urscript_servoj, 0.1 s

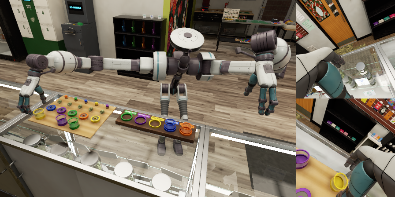R joints -8 95 66 61 87 -74 -7, 635 -917 87, -1 0 -100, 94 -33 -1, 84, tips 21 5 153, 30 110 155, 5 110 155. L joints 146 39 -73 87 76 -95 45, 832 172 265, 0 0 -100, -100 0 0, 119, tips 21 14 152, 30 -130 154, 6 -130 154. Torso joints 282. Base. Camera 1462 -301 678, -84 2 -54, 1 100 2
servoj([-0.1451, 1.6592, 1.1435, 1.0655, 1.5188, -1.2887, -0.1143]) # right
rq_move(75) # right
set_thumb([0.021, 0.005, 0.153]) # right
set_index([0.030, 0.110, 0.155]) # right
set_middle([0.005, 0.110, 0.155]) # right
servoj([2.5454, 0.6746, -1.2777, 1.5132, 1.3310, -1.6559, 0.7940]) # left
rq_move(0) # left
set_thumb([0.021, 0.014, 0.152]) # left
set_index([0.030, -0.130, 0.154]) # left
set_middle([0.006, -0.130, 0.154]) # left
set_torso([0.282])
set_base([0.000, 0.000, 0.0000])

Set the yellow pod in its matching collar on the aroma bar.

servoj([-0.1187, 1.6611, 1.1138, 1.0601, 1.5181, -1.2814, -0.1198]) # right
rq_move(74) # right
set_middle([0.006, 0.110, 0.155]) # right
servoj([2.5465, 0.6743, -1.2774, 1.5121, 1.3317, -1.6570, 0.7932]) # left
set_torso([0.281])
set_base([0.000, 0.000, 0.0001])
